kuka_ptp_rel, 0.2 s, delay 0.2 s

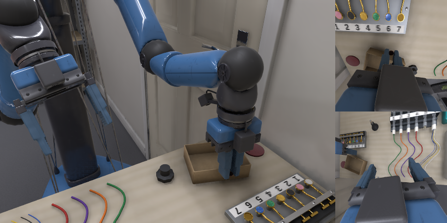R joints -12 20 130 0 -112 12, 558 -114 203, 59 13 -79, 4 -99 -13, 94. L joints -7 44 66 0 -106 -9, 680 145 67, 6 -1 -100, -27 -96 -1, 14. Torso joints 590. Camera 916 -186 443, -70 50 -52, 58 81 0

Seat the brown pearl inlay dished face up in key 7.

R: PTP_REL {A1 -0.07, A2 0.01, A3 0.06, A4 -0.07, A5 -0.05, A6 0.02}
L: PTP_REL {A1 -0.48, A2 5.82, A3 -11.96, A4 0.18, A5 7.97, A6 3.53}
L: GRIP(11.1)
